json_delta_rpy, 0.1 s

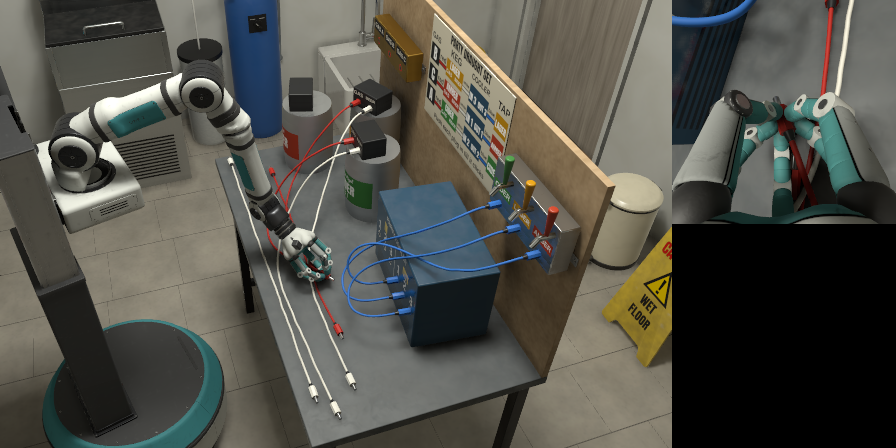R 541 -382 38, 31 -73 -61, -23 57 -79, 16, tips 0 -16 143, 14 -5 142, 11 12 143, -11 11 142, -13 -4 141. Base. Camera -143 -1522 1452, 39 62 -68, 85 -53 0

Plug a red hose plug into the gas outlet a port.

{"arm": {"grip": 0.00, "thumb": {"thumb_x": 0.0, "thumb_y": -6.6, "thumb_z": 5.1}, "index": {"index_x": 7.3, "index_y": -2.7, "index_z": 7.7}, "middle": {"middle_x": 5.2, "middle_y": 7.1, "middle_z": 8.2}, "ring": {"ring_x": -4.8, "ring_y": 6.3, "ring_z": 7.6}, "little": {"little_x": -7.8, "little_y": -2.2, "little_z": 7.8}}}
